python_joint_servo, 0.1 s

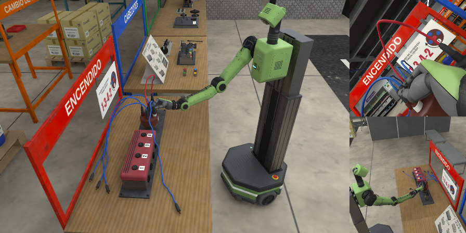R joints 43 -7 37 22 75, 801 -51 180, 76 64 6, 61 -75 26, 6, tips 26 35 125, 22 59 128, 4 54 126, -12 49 120. Torso joints 692. Base. Camera 1090 1348 1149, -23 -77 -59, -95 31 -3
arm.servo_j([0.743, -0.121, 0.643, 0.388, 1.301])
arm.gripper.move(0.006)
arm.move_thumb(0.026, 0.035, 0.125)
arm.move_index(0.022, 0.059, 0.128)
arm.move_middle(0.004, 0.054, 0.126)
arm.move_ring(-0.012, 0.049, 0.120)
torso.move(0.692)
base.move(0.000, 0.000, 0.000)

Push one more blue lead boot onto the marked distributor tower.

arm.servo_j([0.820, -0.118, 0.434, 0.487, 1.306])
arm.gripper.move(0.000)
arm.move_thumb(0.023, 0.077, 0.102)
arm.move_index(0.018, 0.025, 0.112)
arm.move_middle(0.005, 0.040, 0.118)
arm.move_ring(-0.012, 0.047, 0.119)
